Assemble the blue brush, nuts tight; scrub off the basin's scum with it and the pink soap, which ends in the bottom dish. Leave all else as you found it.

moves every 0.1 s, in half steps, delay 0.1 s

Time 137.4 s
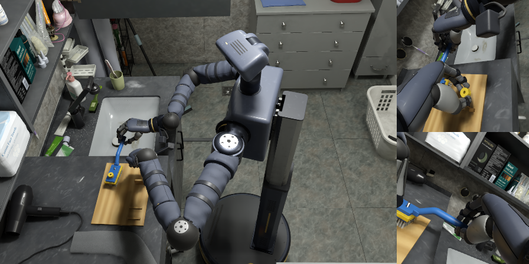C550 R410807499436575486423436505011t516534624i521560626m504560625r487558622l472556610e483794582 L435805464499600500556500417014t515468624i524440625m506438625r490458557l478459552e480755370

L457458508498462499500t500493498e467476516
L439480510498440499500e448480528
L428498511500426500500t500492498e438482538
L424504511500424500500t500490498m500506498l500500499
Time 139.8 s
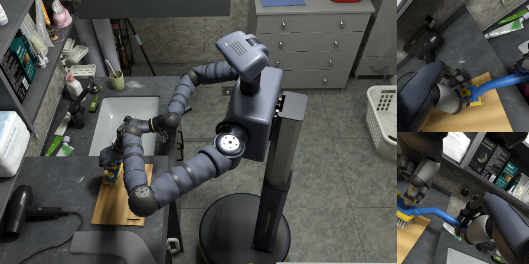C550 R410807499436576486423436506010t516534625i521560626m504560625r487558622l472556610e483795582 L404808469500600500599500511014t515468624i524440625m506438625r490457557l478458551e450749394

hold
L500498500502508501500t500490498i500503499m500506498
L500498500500546500500
L502498501500584500500t500491498e545506450
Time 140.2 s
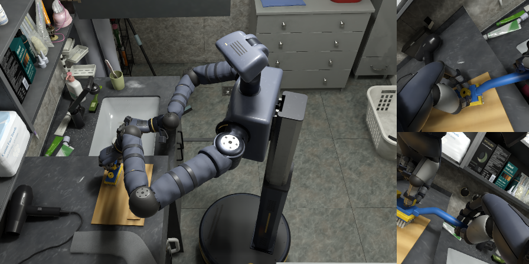C550 R410807499436576486423436506010t516534625i521560626m504559625r487558622l472556610e483795582 L404808469500600500600500505014t515468624i524440625m506438625r490457557l478458551e451749393

L503498499502594501500r500500499e549498450
L503498499502588501500
L499498502502584501500
L499498504502580501500
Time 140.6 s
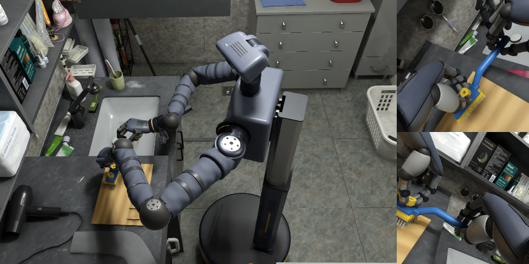C550 R411807499436576487423436506010t516534625i521560626m504559625r487558622l472556610e483795582 L404808469500600499582499443014t515468624i524440625m506438626r490457556l478458551e459750384

L499498502502576501500t499492497
L500498500502576501500t499493498i500502500m500505498
Rt500519493i499487495 L500498500502580501500
L502498501500584500500t499491498
